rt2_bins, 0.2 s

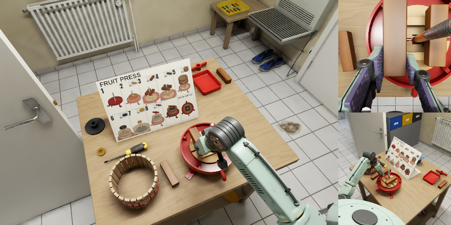R 712 326 166, 31 -14 -94, -41 -91 0, 31. Base. Camera 532 647 857, 45 -41 -80, -71 -70 -4

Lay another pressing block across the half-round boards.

0 126 119 115 128 128 130 205 128 128 128
